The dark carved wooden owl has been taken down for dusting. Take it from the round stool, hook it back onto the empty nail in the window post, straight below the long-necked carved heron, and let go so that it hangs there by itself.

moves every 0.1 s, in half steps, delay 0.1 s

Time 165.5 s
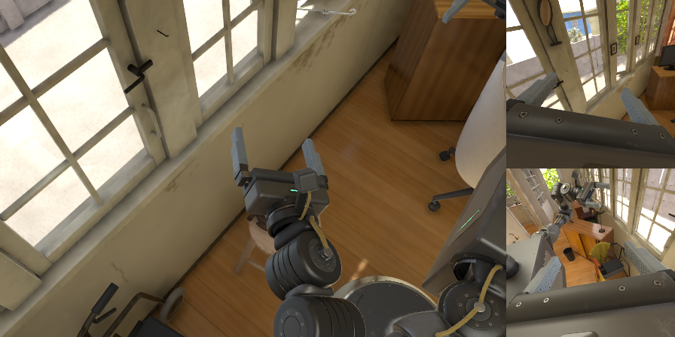C560 R587637398429529436433497574110e654660486 L500642349485511598592539510110e492679244

hold
R489514506499500496500 L497500503
R473536514501502489500 L493500503503500497500
R453562525501504482500 L485502507
R441578532500504477500 L481502508505498496500
R436590536500504474500 L479502509505498496500
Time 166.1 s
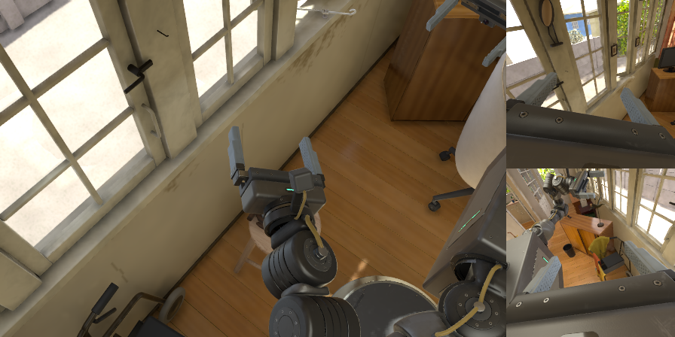C560 R581645401431535437434503575110e651662486 L498642350485509598592538510110e492681244

R435594537502506473500 L480502511506498495500
R439594533503508475500 L479500512507500497500
R443596531501508476500 L476500512509500495500
R447602527501510476500 L472502510508498494500
R450604524501514479500 L470502511508498494500
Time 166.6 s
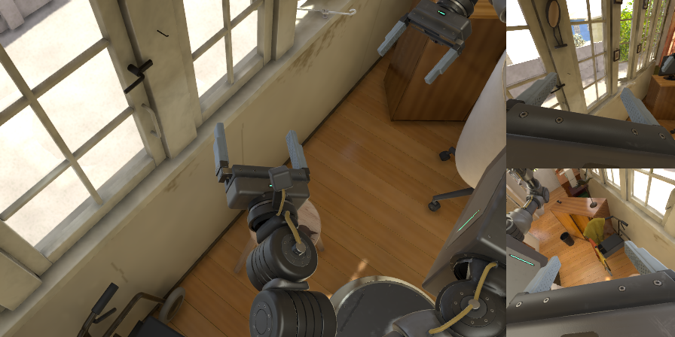C560 R566669410437550441440517578110e643672487 L493643353485504599593533513110e492685246

R456606522503516482500 L472502513508498494500
R461610518503516482500 L473502514511498494500
R464612516502516483500 L472500513511498494500
R466612515503518485500 L470502514508498494500
R467612513503520485500e488536494 L470502514508498494500
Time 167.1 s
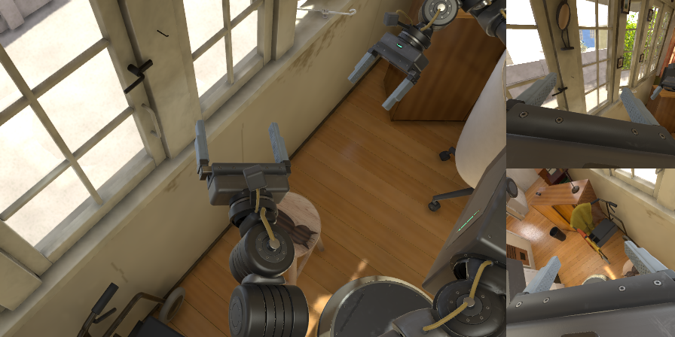C560 R555697414439561449454525585110e636684485 L485643356483498599595527517110e491691248

R470612511504520486500e487526493 L470502514509498495500
R473612511504520486500 L472502513511498494500
R475616510504520486500 L472502513509498492500
R475614510504520486500 L470500514508498494500
R475614510506520485500 L470502514508498494500
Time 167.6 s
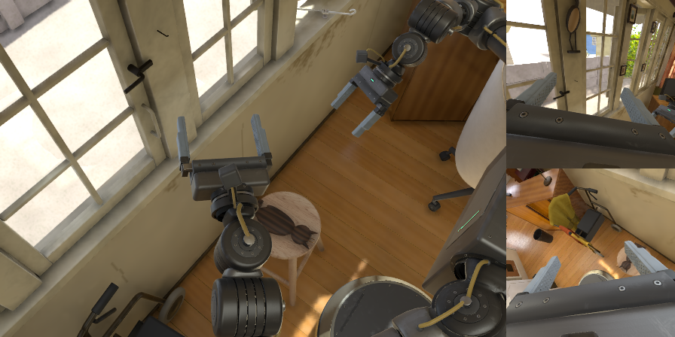C560 R547725417440570462472527592110e632695483 L478644360481491598596520520110e491697252

R476616509506522485500 L470502514509498495500
R477614506506522488500 L470502511509498495500
R477614506506522488500 L472502513509498492500
R478612508506522488500 L472502513509498492500
R481614508506522488500 L474500513508498494500
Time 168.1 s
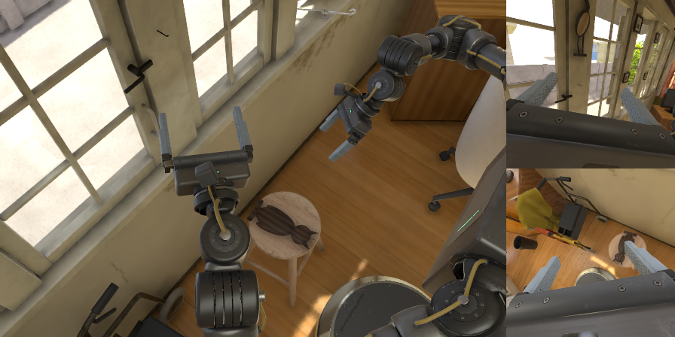C560 R541754419443579476493525597110e625711477 L470644363479485597596513523110e490702257

R481614508506522488500 L473502511507498497500
R482614507507524487500 L475502510507498497500
R481614505508524488500 L476502509506498495500
R481612505508524488500 L478500508506498495500
R483612504508524488500 L481500508506500495500
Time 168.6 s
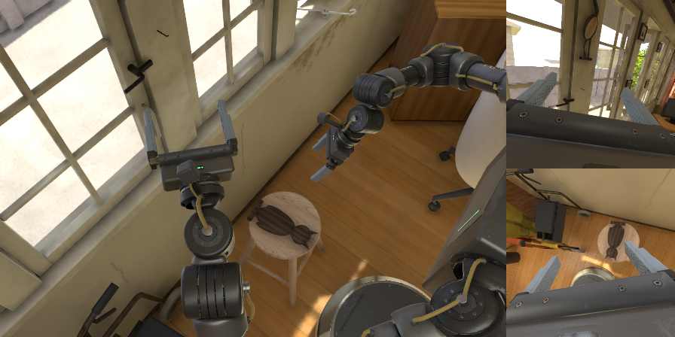C560 R536784421449586491514519597110e620726467 L463645366477481595597508525110e490706261

R484612505510524490500 L482502509506500495500
R484614505510524490500 L483502508505498496500
R487616506510526490500 L485502507506498498500
R485614504510526490500 L485500507506498498500
R487604503508524491500 L487500506505500496500
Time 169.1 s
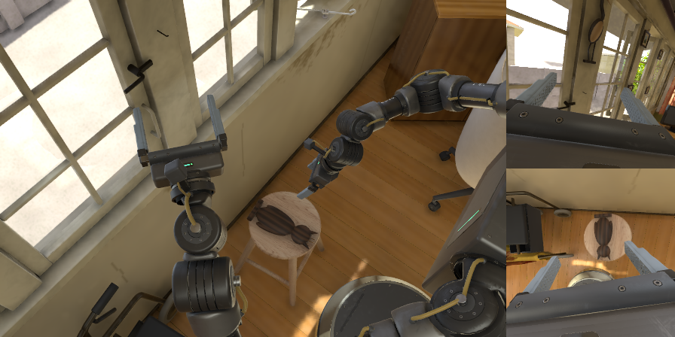C560 R533813422459591508536508593110e615738455 L459645368475476594597503526110e490709265

R487592503508522494500 L488500504503500497500
R490574503506518495500 L491500505503500497500
R493558503506514495500 L491500505
R494534502503508497500 L494500502502498499500
R497516500502504499500
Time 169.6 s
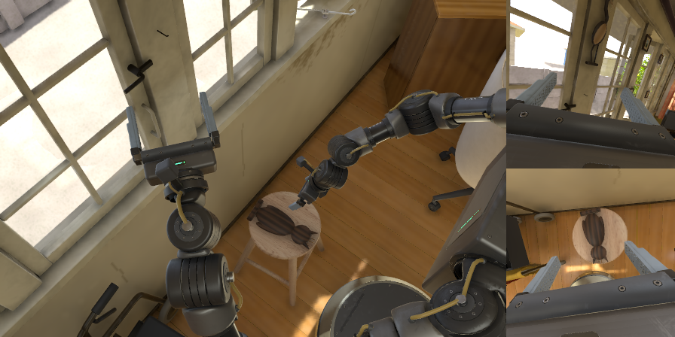C560 R531833423467593519550500586110e608745441 L456645369475474593596500526110e490710267

L501500502
hold
hold
L500502500
R500504500 L500506500
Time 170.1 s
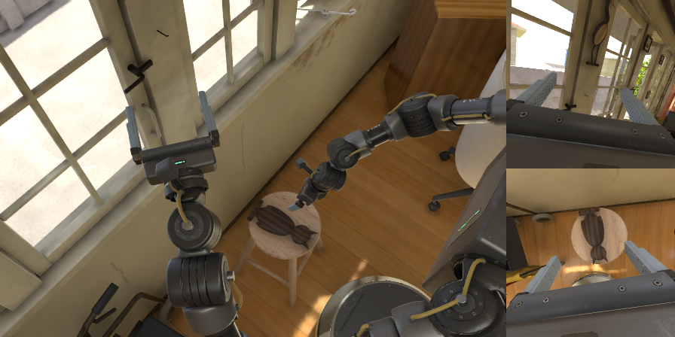C560 R530834423467593520551500586110e607746440 L456645369474474593596500527110e490711268

R500514500e503518500 L500514500e500516503
R500524500e503530500 L502522499e498528504
R501534502e504538502 L500532500e498536504
R498540501e500540500 L500540500e500542500
R500550500e500546497 L500550500e502550499
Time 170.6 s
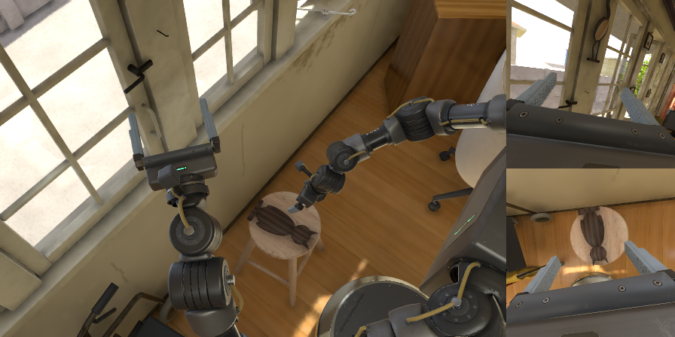C560 R530840423467592520551500586110e607751440 L456651369474474593596500527110e490715268

R499558498e499548496 L500558500e505556496
R500554500e500548497 L500552500e503550497
R500544500e500544500 L500546500e500546500
R500540500e501544502 L502542499e500544500
R500544500e501544502 L501544502e500546500
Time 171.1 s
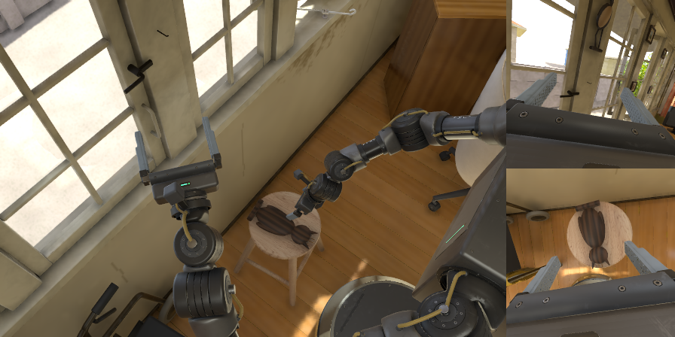C560 R530853423467593520551500586110e607762439 L456664369474474593596500527110e490728268

R500546500e500544500 L501546502e500544500
R500544500e501544502 L500544500e500544500
R500544500e501544502 L500546500e500546500
R502542499e501544502 L500540500e500542500
R500544500e500544500 L500544500e500544500
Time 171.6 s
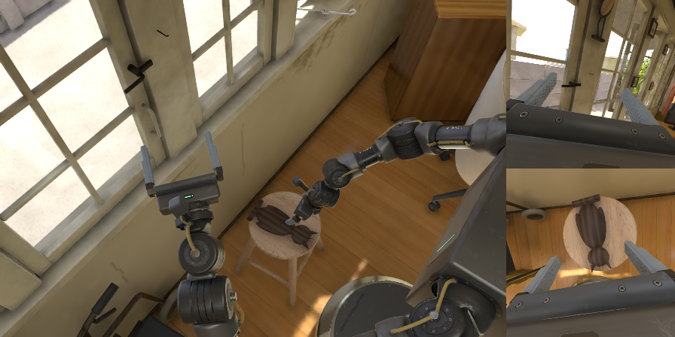C560 R530864423467592520551500586110e607774439 L456675369474474593596500527110e490739268

R500544500e501544502 L502542499e500544500
R500546500e500544500 L500546500e500546500
R500542500e501544502 L500542500e500544500
R500542500e501544502 L500544500e500544500
R500544500e501546502 L502544499e500546500
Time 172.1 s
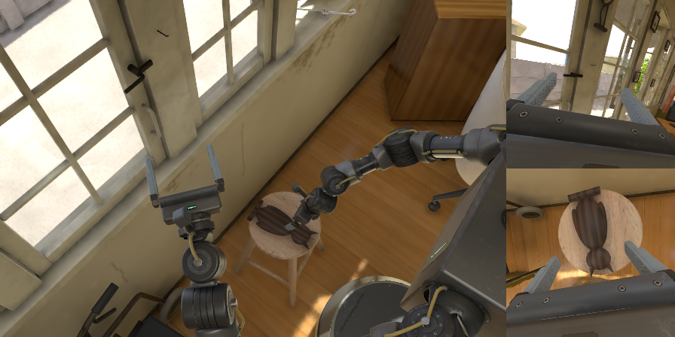C560 R530875423467592520551500586110e607785439 L456686369474474593596500527110e490751268

R500546500e501546502 L501544502e500546500
R500546500e500546500 L501546502e500546500
R500548500e500546500 L500548500e500546500
R500546500e501546502 L500546500e500546500
R500546500e501546502 L500546500e500548500
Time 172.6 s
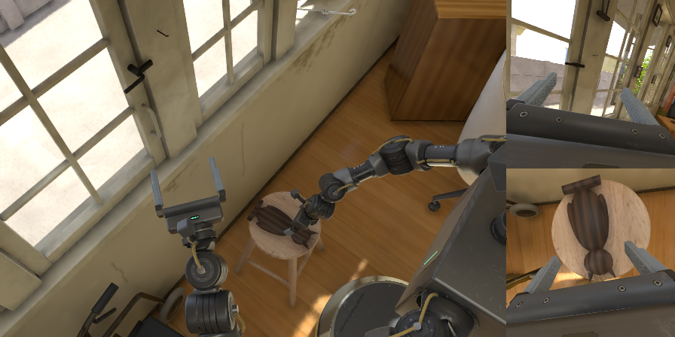C560 R530887423467592520551500586110e607796439 L456698369474474593596500527110e490762268

R500544500e501546502 L500544500e500546500
R501542502e501546502 L502542499e500544500
R502538499e503544503 L502538499e498540501
R502530499e502538506 L500528500e497532503
R500518500e501526504 L500518500e497522503
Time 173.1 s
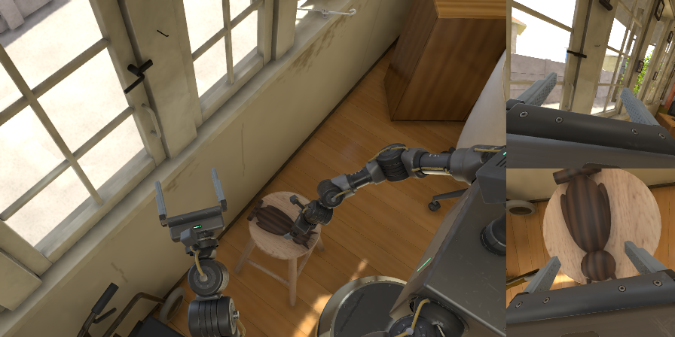C560 R530897423467593519551500586110e607808439 L456709369474474593596500527110e490773268

R500508503 L501508502
L503502500
hold
hold
hold
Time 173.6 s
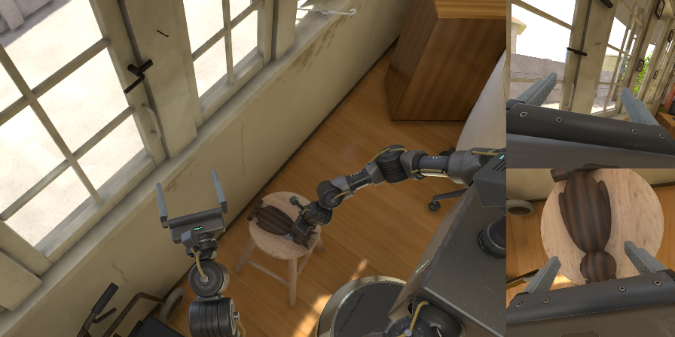C560 R530899423467592520551500586110e607811440 L456710369474474593596500527110e490776268

R513522497500500500480
R523544494500498500500
R514558499
R495554507
R485548510
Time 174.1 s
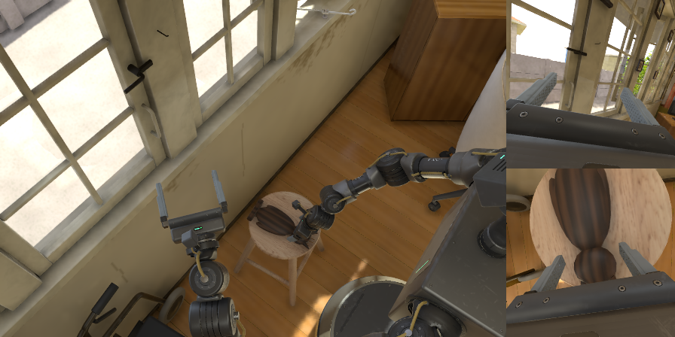C560 R533907423467593519550500586090e608813438 L456710369474474593596500527110e490776268

R486540508
R491524505
hold
hold
R500498500501500502460
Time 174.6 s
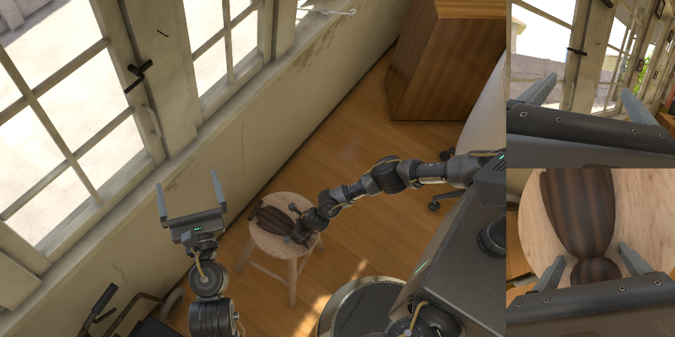C560 R530914424467593519550500586090e604814431 L456710369474474593596500527110e490776268

R500500500501500502460
R502500499500500500460
R502500499500500500460
R500500500500500500460
R500500500500500500460
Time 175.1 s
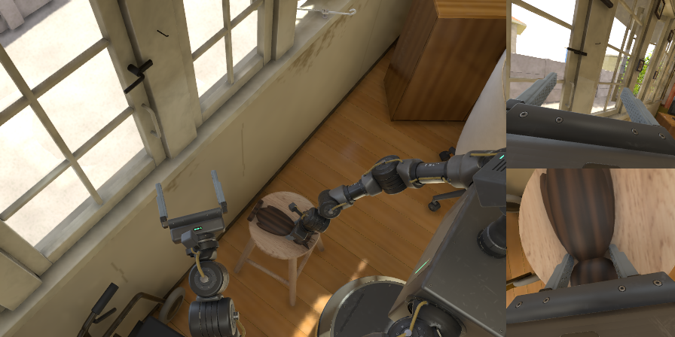C560 R531914424467592520550500586061e604814431 L456710369474474593596500527110e490776268

R500500500500500500490
R500500500500500500490
R500500500500500500490
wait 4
R500480500
R500456500
R500430503
R500418500
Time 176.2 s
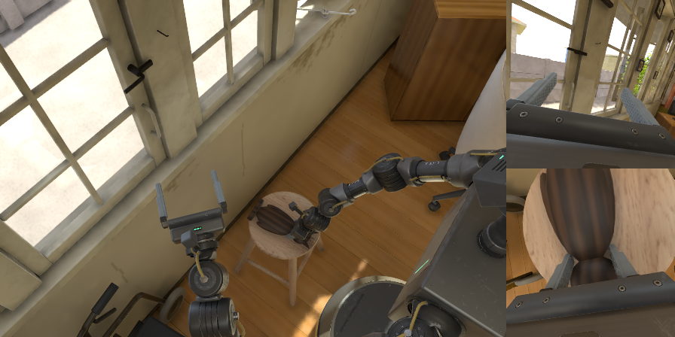C560 R531910424467592520550499586061e605813434 L456710369474474593596500527110e490776268

R498420501
R498430501
R500458500
R500482500
hold
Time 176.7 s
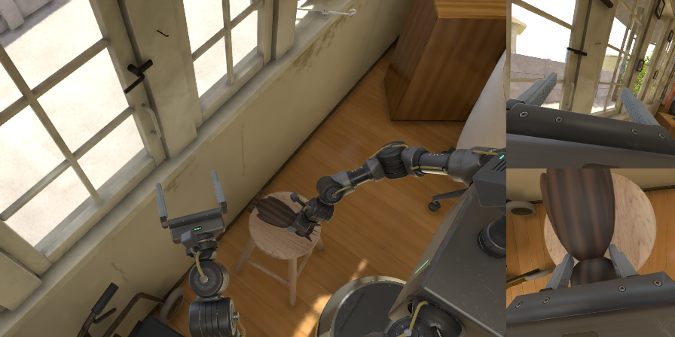C560 R531893424467592520550500586061e608810443 L456710369474474593596500527110e490776268

hold
R497478497492506499500 L511508504500504500500
R498454494482512494500 L522518508500508500500
R498430494475518492500 L534528514500510500500
R498420491471520490500 L541534516500512500500
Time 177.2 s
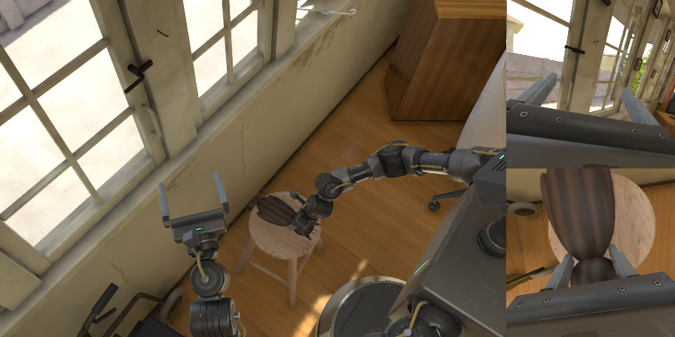C560 R530889423469594515554504584061e608809443 L458712370476474594597500524110e490777268

R498412491467522488500 L546540519500514500500
R497412490467522488500e461452518 L549542520500516500500
R497410490467522488500e459436533 L550544521500516500500
R498408491466522486500e461424541 L552546520500516500500
R500410490466522486500e469420545 L552544520500516500500
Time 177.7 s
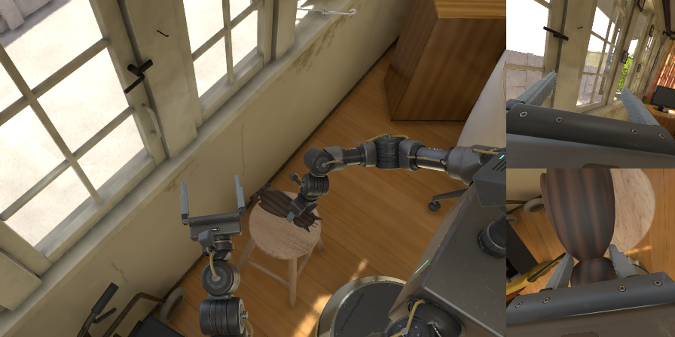C560 R530868421479598494569519570061e601800447 L469722375488474596599500513110e494785268

R498408491467522488500e476416547 L552542520500516500500
R497408490467524488500e484420544 L552544520500516500500
R498408491464522488500e490428539 L549544520500516500500
R495408491464522488500e496434534 L550544521500516500500
R495406491464522488500e497436531 L553544521500518500500
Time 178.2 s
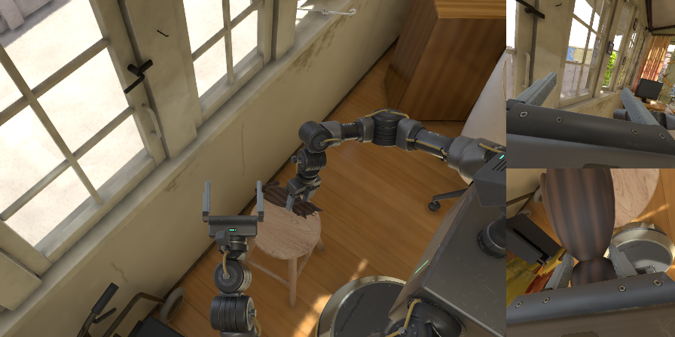C560 R529846419486594469583528548061e596782457 L482733379501474597600500499110e498793269

R495406491467524488500e501438530 L552544520500516500500
R495406491467524488500e505442529 L551544518500516500500
R494404492467522488500e511444527 L552544520500516500500
R494406489466522489500e511448527 L552544520500516500500
R494404492466522489500e514448527 L552542523500516500500
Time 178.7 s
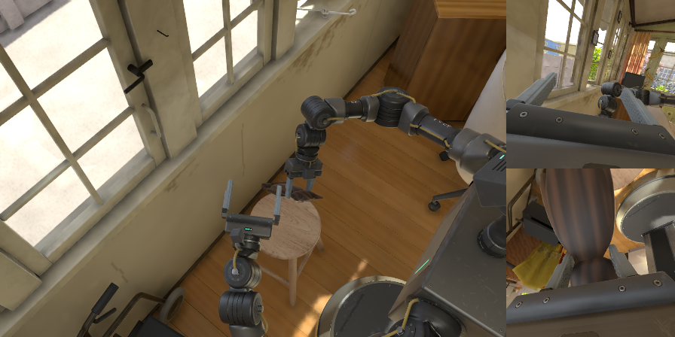C560 R528822416486583446593529521061e596767464 L495744384514474596599500485110e503801272

R494404492466522489500e518452526 L553542524500516500500
R494404492467522488500e522456524 L551540526500516500500
R494408492467522488500e526462523 L551538526500514500500
R492404493467522488500e526472520 L548534528500514500500
R493406495467522491500e523490520 L546530532498512501500
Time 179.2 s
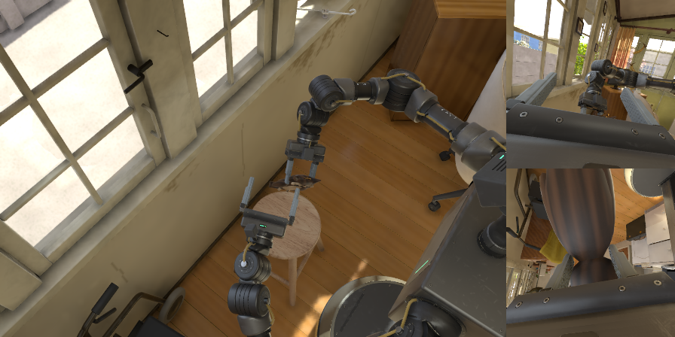C560 R526798414481566427598522495061e601755471 L508755390527474593596500472110e507807276

R492404493466522489500 L542524533498510501500
R491408495468522489500 L536514532500508500500
R492416493471520490500 L528506532500506500500
R493426495472518491500 L518498532
R495438497477514493500 L513496528
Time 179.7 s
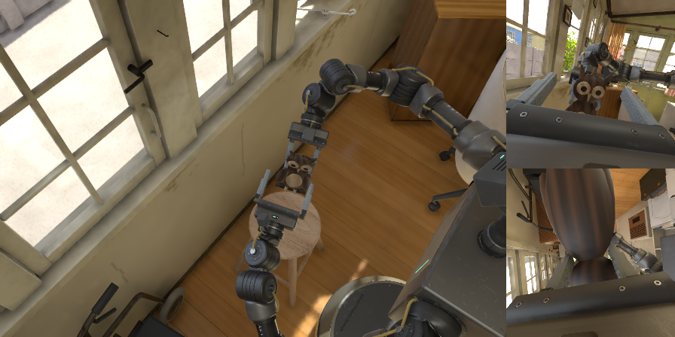C560 R524775413472547416596508472060e606755474 L518760398535474590593500464110e509810284

R497456500483510495500 L510494522500500500500
R499474498 L507496512
R499490498497502500500 L503498503
hold
hold
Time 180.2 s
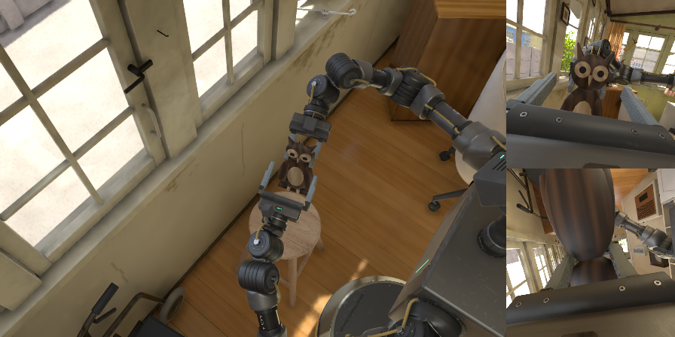C560 R523766412467537413593500464060e608757474 L520759403535474590593500464110e509810289

hold
L507494518
L514488537
L519484549
L517486550
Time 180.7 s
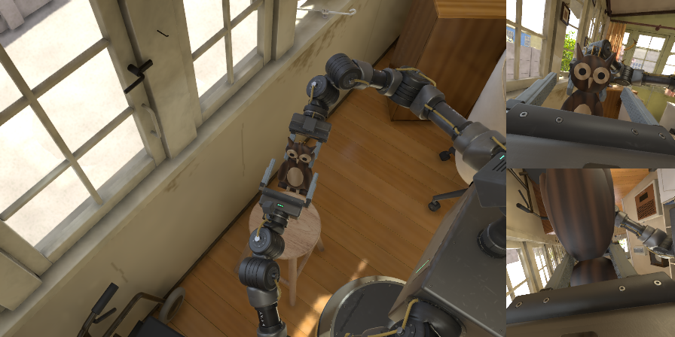C560 R523766412467537413593500464060e608757474 L521758406535474590593500464110e509810293

L517488543
L513488533
L507494518
L502496506
L500500500
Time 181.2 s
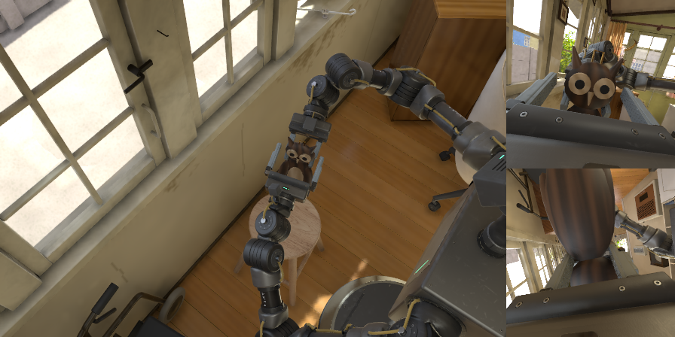C560 R523766412467537413593500464060e608757474 L525755416535474590593500464110e509808303

L502500499500500500460
L500500500500500500460
L500500500500500500460
L500500500500500500460
L502500499500500500460
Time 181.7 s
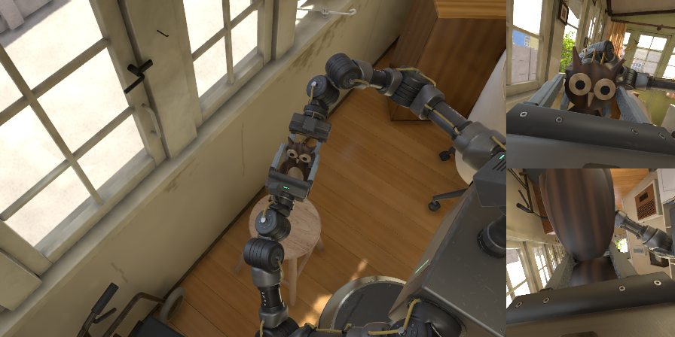C560 R523766412467537413593500464060e608757474 L525755416535474590593500464084e509808303

L499500498500500500490
L499500498500500500490
L500500500500500500490
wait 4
R500500500500500500533
hold
hold
hold
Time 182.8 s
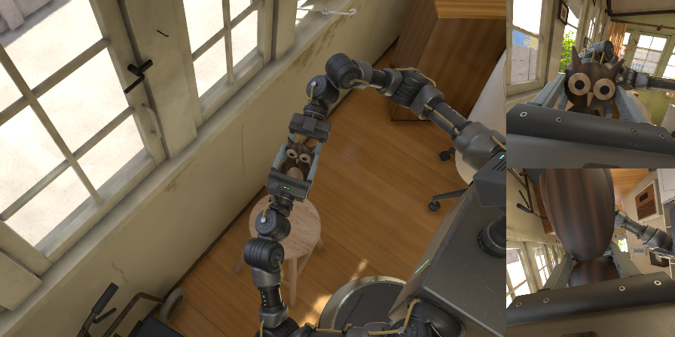C560 R523766412467537413593500464073e608757474 L525755416535474590593500464083e509808303

hold
hold
R506496511 L493500485
R513488528 L481506464500498500500
R518480545 L462498456500488500500
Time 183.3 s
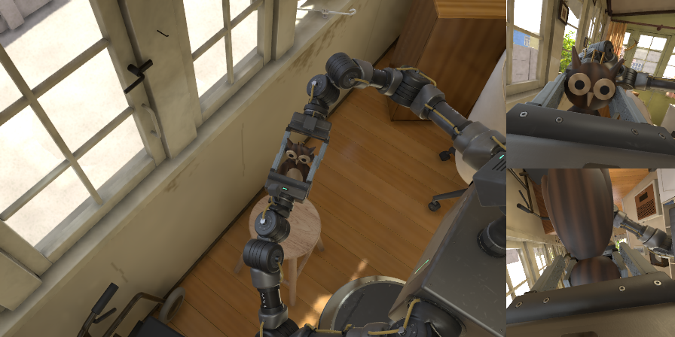C560 R524765414467537413593500464093e608757475 L524756415535474590593500464083e509808302

R521474552 L441478471500476500500
R521474555 L429456495500466500500
R521476555 L427446518500462500500
R520480551 L430442528500462500500
R517482543e523462512 L431442529500460500500e494484553
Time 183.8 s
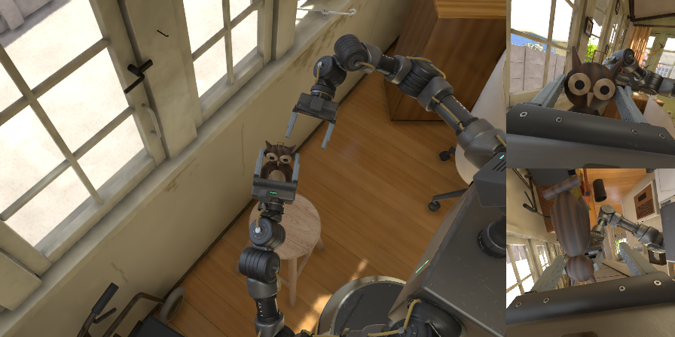C560 R529759427466537413593500464093e613750478 L508748412512475596599500487083e507807297

R511488527e521468507 L433442528499460498500
R506492513e511480504 L431442529500460497500
L430440528500460497500
L432442527500460500500
L430440528500460500500
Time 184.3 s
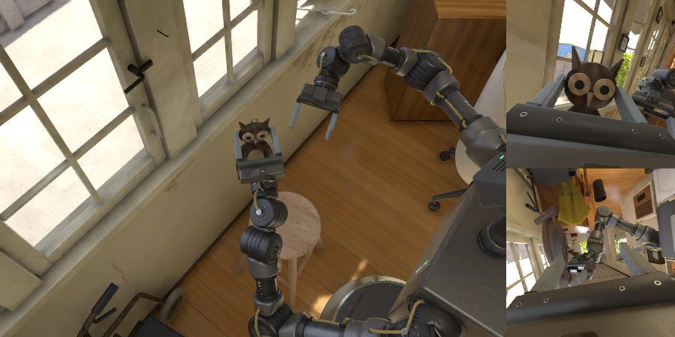C560 R531757432467537413593500464093e617744480 L491733419479475595598499521083e505801311

L432442527500460500500
L433442525500460497500
L433442525499460498500
L433442525499460498500
L434442527500460500500e481422546
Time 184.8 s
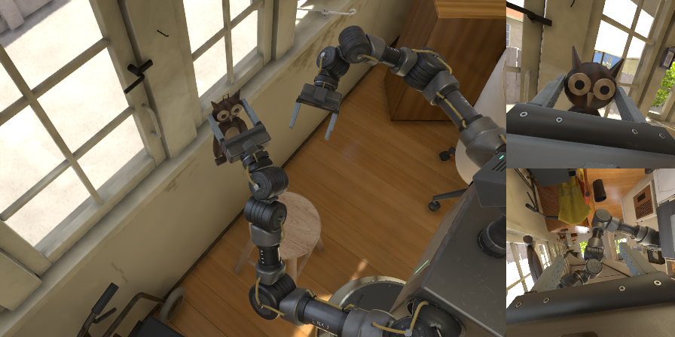C560 R531757432467537413593500464093e617744480 L473719426449476582585499553083e506792328

L434440527500460500500e465392536
L429436529500460500500e459368528
L430436531500464500500e468362531
L437440530500468500500e486374534
L450446527500476500500e502400534
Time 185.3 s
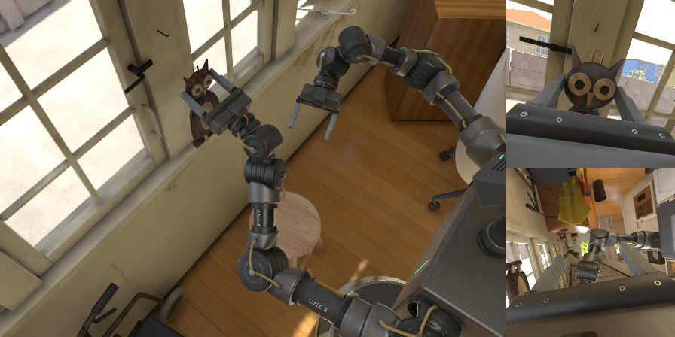C560 R531757432467537413593500464093e617744480 L456704434425476562564499577083e499766337

L460456524500482500500e515428534
L475474517499490498500
L489488509
L498496501
hold
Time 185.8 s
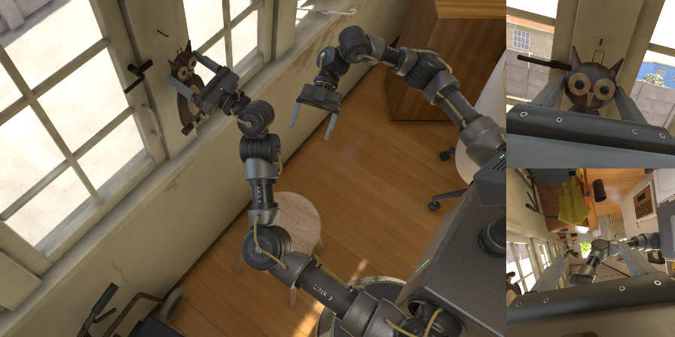C560 R531757432467537413593500464093e617744480 L449697438418477553555499584083e501750345

hold
L492480506
L483462514
L479456519
L478466520498500501500
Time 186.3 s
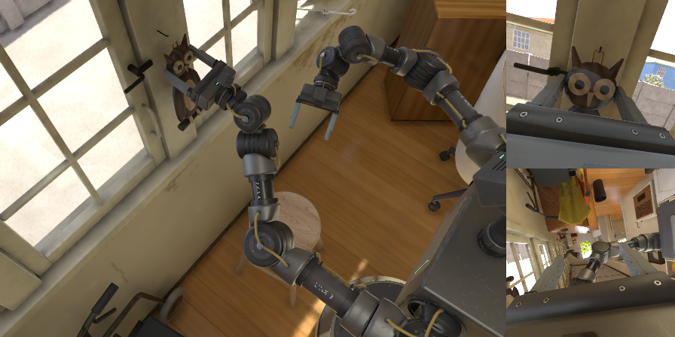C560 R531757432467537413593500464093e617744480 L446692440418477553555499584083e502746346

L478478518
L480492516
L483504514
L486510508
L494512505
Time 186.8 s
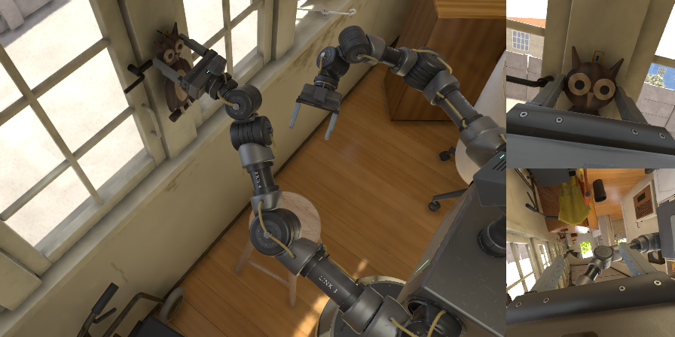C560 R531757432467537413593500464093e617744480 L441689444419477553555500584083e506740351

L497512503
hold
hold
hold
L502502499500500500518
hold
